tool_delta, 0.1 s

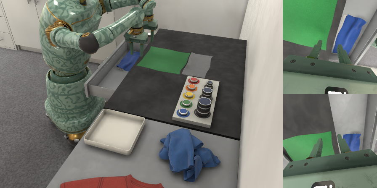R -28 694 1266, 0 100 -1, -94 0 34, 45. L 32 693 1434, 0 100 0, -94 0 34, 47. Base. Camera 1553, 0 61 79, 100 0 0

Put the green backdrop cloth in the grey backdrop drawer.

R491468504 L491467504 B500500500
